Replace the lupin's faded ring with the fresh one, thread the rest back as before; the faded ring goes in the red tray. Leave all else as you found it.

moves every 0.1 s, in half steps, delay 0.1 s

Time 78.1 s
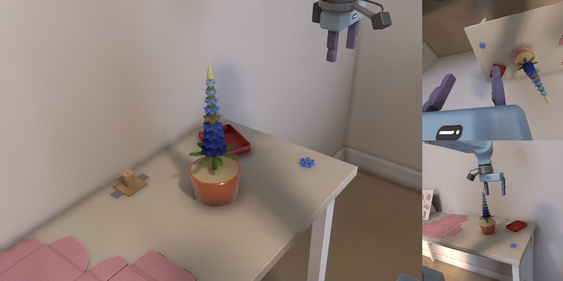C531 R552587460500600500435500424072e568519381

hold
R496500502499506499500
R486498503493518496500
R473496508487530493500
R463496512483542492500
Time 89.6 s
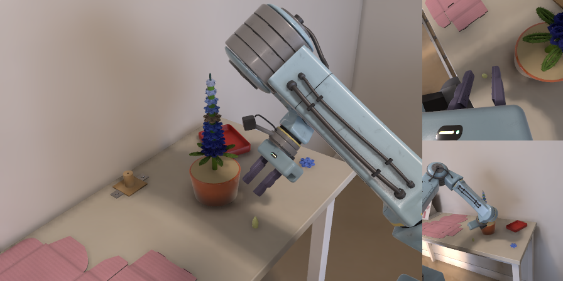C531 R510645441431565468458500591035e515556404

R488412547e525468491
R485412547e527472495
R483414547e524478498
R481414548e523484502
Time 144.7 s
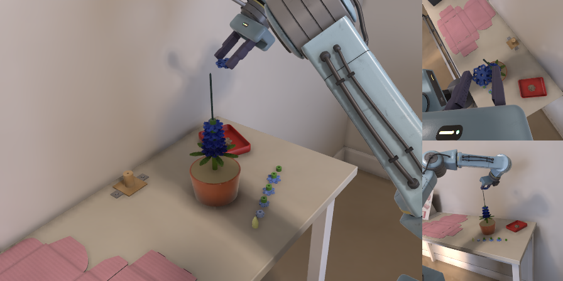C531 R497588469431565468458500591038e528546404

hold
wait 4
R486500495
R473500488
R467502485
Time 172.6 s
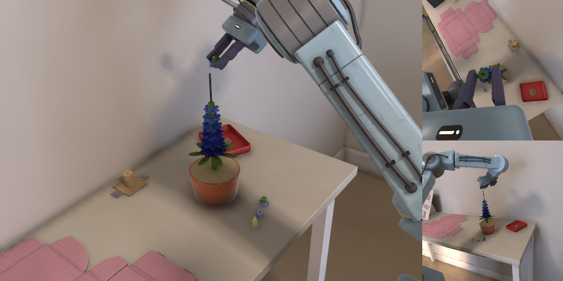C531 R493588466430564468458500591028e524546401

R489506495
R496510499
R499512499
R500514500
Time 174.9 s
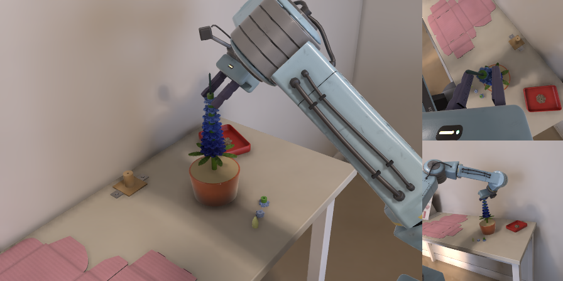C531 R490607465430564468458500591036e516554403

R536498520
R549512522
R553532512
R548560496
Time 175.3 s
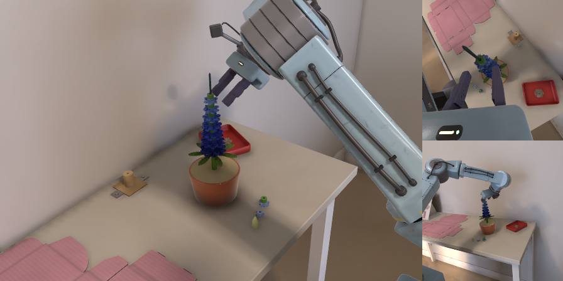C531 R496608468430564468458500591040e520553407

R541582481e490520513
R533590474e483528512
R535590472
R538592472
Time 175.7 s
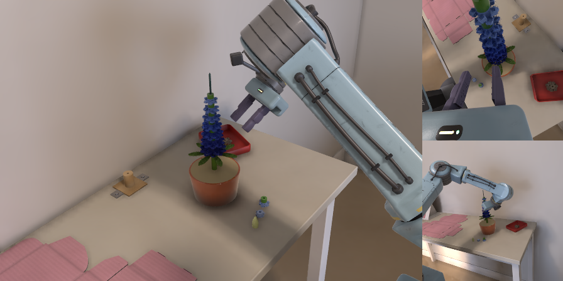C531 R506624465430564468458500591040e520557410

R536592474
R535590475
R533586474e491544527
R529572478e489542523
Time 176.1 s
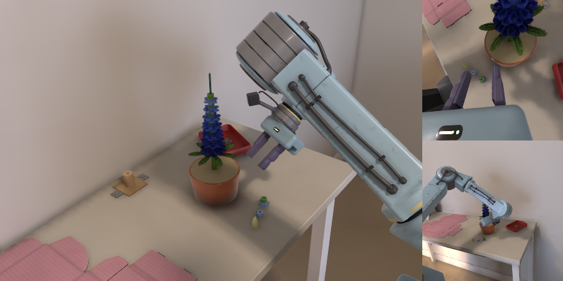C531 R514644459430564468458500591040e519564416

R522558483
R515538490
R510522493
R506510497
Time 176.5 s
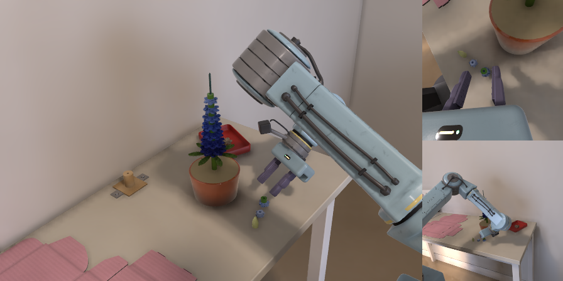C531 R519657455430564468458500591040e518572420

hold
hold
hold
R489518492
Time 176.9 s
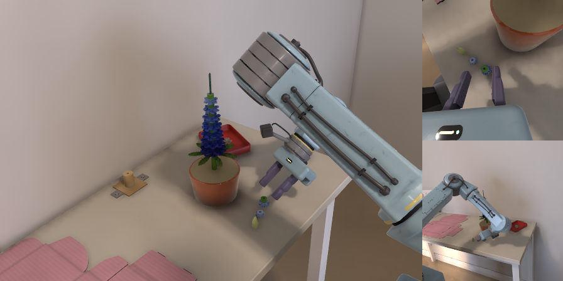C531 R520658455431564468458500591040e518573421

R481534485
R487536485
R498526493
R501516499
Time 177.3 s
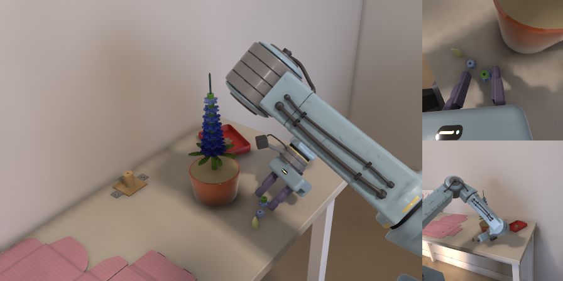C531 R517664452431564468458500591040e515576421

R500506500
hold
hold
R500500500500500500482
hold
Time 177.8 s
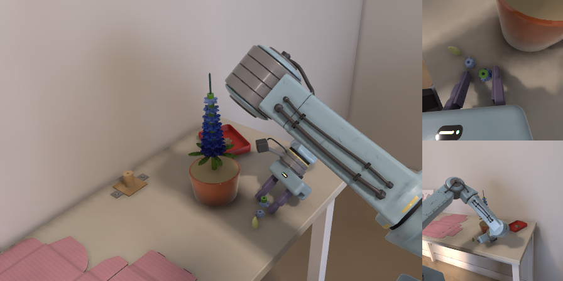C531 R517666452431564468458500591040e515578421

hold
hold
R500498500500500500494
hold
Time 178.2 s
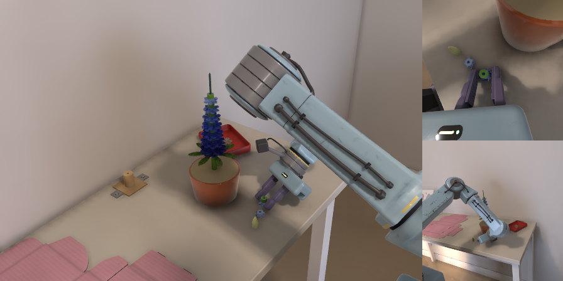C531 R517666452431564468458500591025e515578421

R500500500
hold
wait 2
R500478500
R499452501
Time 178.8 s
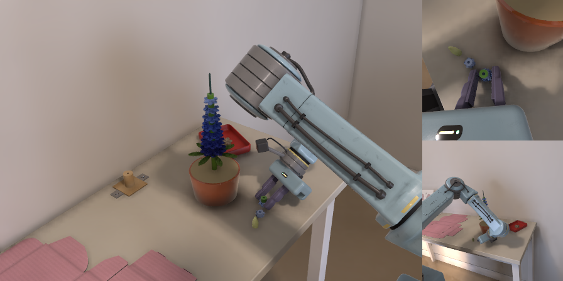C531 R517666452431564468458500591025e515578421

R493424504e505448472
R486410509500500500500e506442465
R479402516e511440463
R474402522
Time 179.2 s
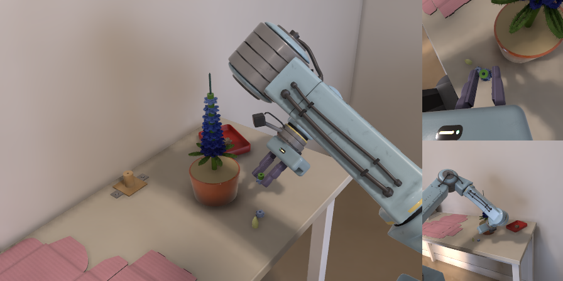C531 R515648454431565468458500591025e516567415

R471404522
R471402522
R471404522
R471404522e512468476
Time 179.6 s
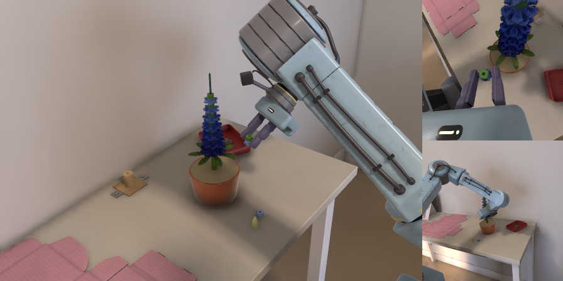C531 R509626459431565468458500591025e519556408

R471404522e511474480
R471406522
R474406522
R475408520
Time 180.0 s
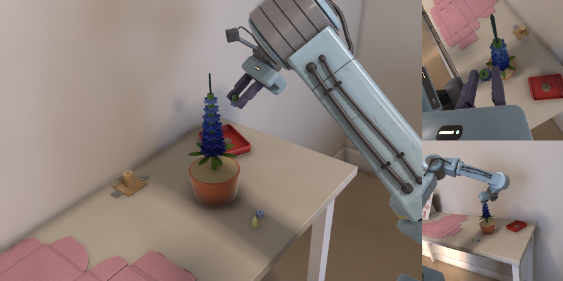C531 R503608463431564468458500591025e523549403

R478424517
R481440515
R486458509
R493476504
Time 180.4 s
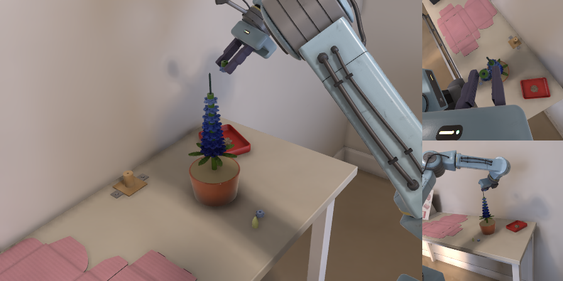C531 R498590467431564468458500591025e526545403

R497490503
hold
hold
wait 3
R489500495
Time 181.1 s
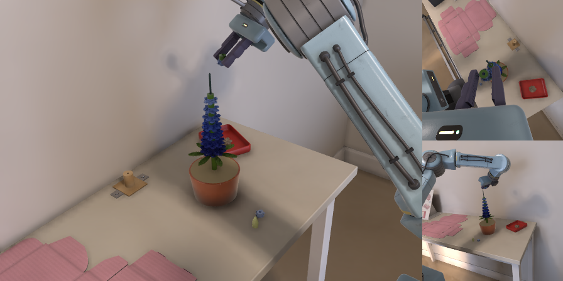C531 R497587468430564468458500591025e527545403

R476500491e479508488
R470502488
R473502488
R481504490
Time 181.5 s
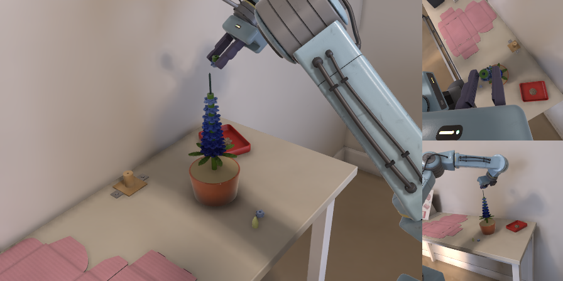C531 R494588466430564468458500591025e524546401

R489508495
R496510499
R500510500
R500514500
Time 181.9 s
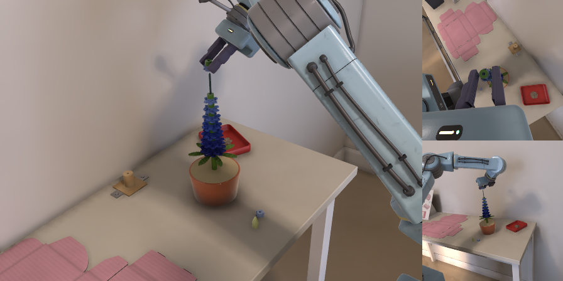C531 R490589465430564468458500591025e522547400

R500518500
R500526500
R500536500
R499542499
